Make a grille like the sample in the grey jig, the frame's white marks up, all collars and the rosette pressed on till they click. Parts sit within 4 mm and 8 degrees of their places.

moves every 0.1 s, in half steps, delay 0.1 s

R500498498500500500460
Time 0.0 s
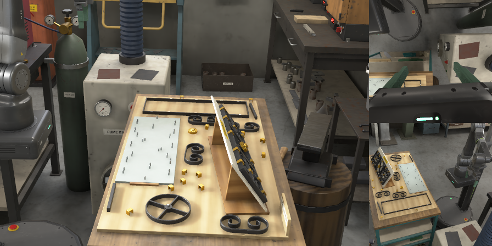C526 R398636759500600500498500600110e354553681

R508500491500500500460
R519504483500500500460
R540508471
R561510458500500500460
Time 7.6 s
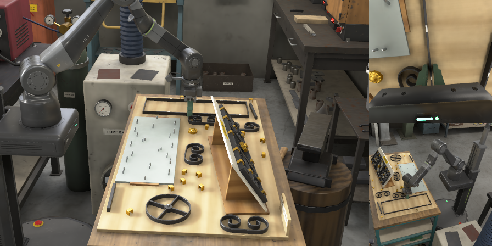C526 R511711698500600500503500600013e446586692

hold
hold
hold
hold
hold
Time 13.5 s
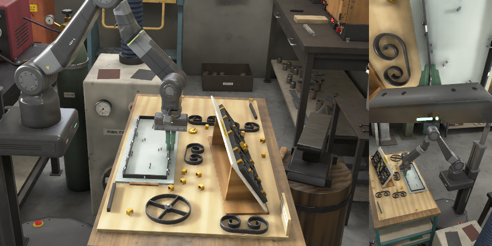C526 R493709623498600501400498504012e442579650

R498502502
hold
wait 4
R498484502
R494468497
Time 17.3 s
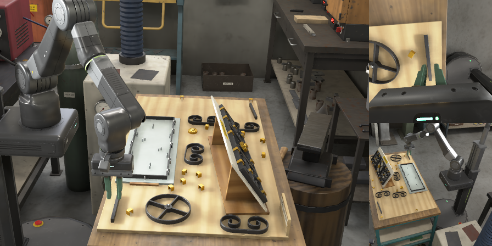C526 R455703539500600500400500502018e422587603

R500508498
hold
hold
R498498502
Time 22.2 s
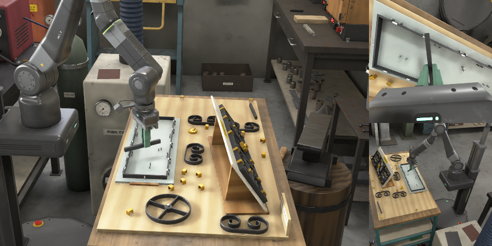C526 R473700618503600500461501592009e425567650

R518498589502538498500
R519496587500538498500
R517500584500534498500
R515504576502532498500
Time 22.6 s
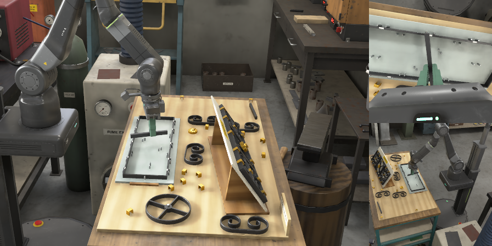C526 R478700637504600500488501599009e426566661

R511508553502524498500
R505512527500514500500
R501510508500506500500
R500504502
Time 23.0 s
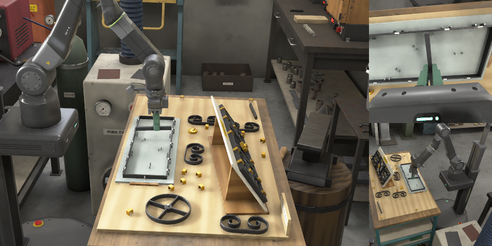C526 R480702647505600499504501600009e428567665

hold
hold
R496504501
R496508501
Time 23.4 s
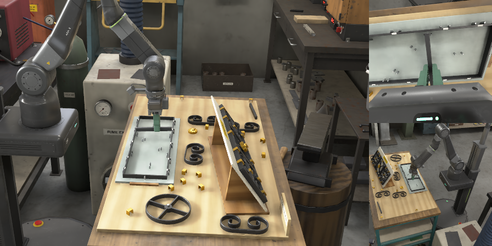C526 R480703647505600499504500600009e428567665

R496510501
R496508501
R494504501
R494502501
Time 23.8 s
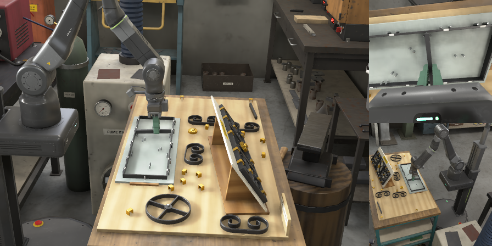C526 R480705648505600499504500600009e430568665

R494504499502502502500
R494510499501502506500
R496516499501500508500
R496518501501500506500
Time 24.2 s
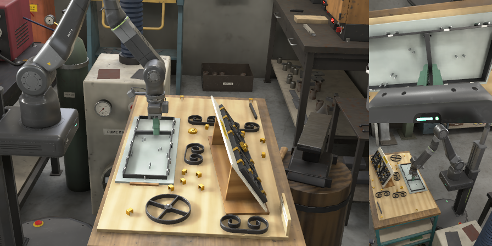C526 R480707648502600500504500600009e432570665

R496512501
R496504501500500502500
hold
hold
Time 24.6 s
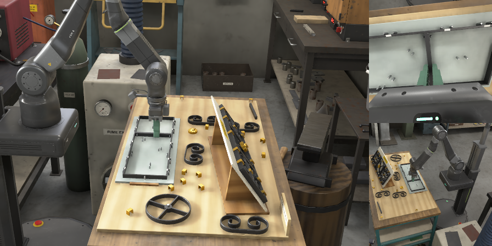C526 R480708648500600500504500600009e434571665

R496502499500500500510
R496502499500500500506
hold
hold
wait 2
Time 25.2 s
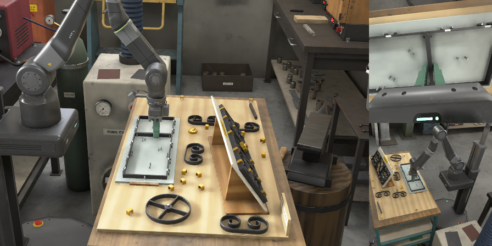C526 R479709647500600500504500600015e434571665

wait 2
R498484502
R503468505502502500500
R523462516502512500500
R548466529504524499503
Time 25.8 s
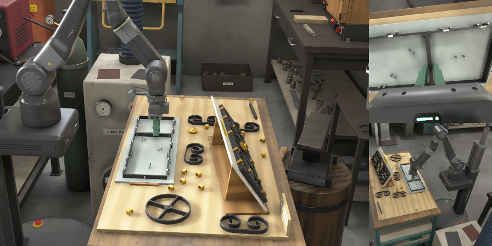C526 R480704648500600501506499600015e431569665

R565480542506532499500
R575492548506534499500
R580498551506534499500
R580498551507534497500
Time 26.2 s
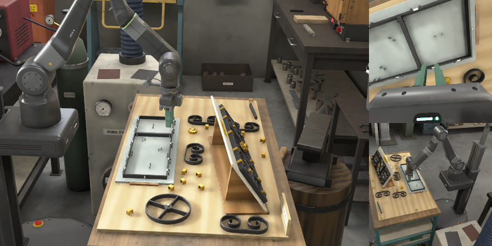C526 R496701658501600504530496595018e437573669

R580498551507536497500
R578498549505536497500
R580500549505534495500
R580498549507534495500
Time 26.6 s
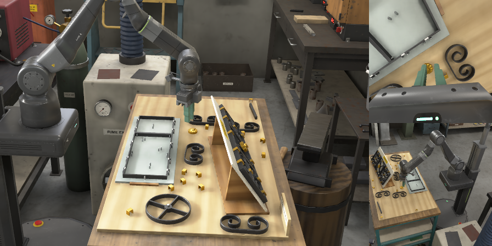C526 R514701669504600507554492584018e444580674

R580498551507534495500
R580498549505534495500
R580498549503534492500
R578498549503534492500
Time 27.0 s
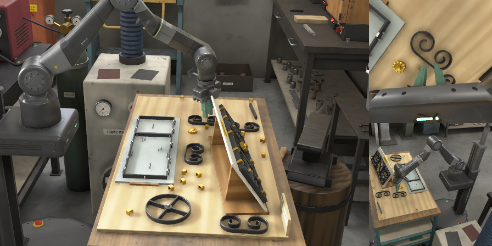C526 R532701680510599509574487566018e452589679

R581498547505534495500
R581498547505536495500
R581498547503536492500
R580498549501534492500
